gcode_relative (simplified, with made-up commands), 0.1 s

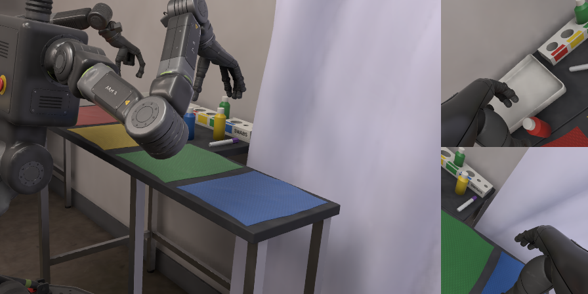R 320 -389 208, 0 0 -100, 100 0 0, 96, tips 15 -12 123, 21 106 124, 4 106 125, -13 107 122, -28 104 102. L 480 257 149, 0 0 -100, -100 9 0, 62, tips 15 -8 124, 24 -85 126, 6 -85 125, -10 -40 66, -21 -40 59. Base. Camera -506 -1336 445, 65 71 -28, 75 -66 7

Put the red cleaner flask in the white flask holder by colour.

T2 G91 G1 X0.4 Y0.1 Z-3.9 A0.0 B0.0 C0.0 S61.7
